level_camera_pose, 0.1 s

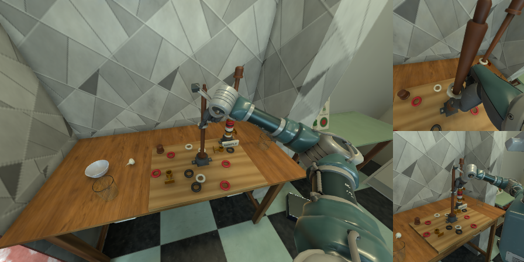R 32 325 515, -41 89 19, 41 0 91, 29, tips 16 16 124, 15 76 125, 6 45 63, -10 43 56, -22 42 51. Base. Head -25 35. Camera 608, 0 58 81, 100 0 0
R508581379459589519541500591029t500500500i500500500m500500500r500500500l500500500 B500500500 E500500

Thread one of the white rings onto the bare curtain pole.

R508595379459589518541500591014t500509499i502491499l501499501
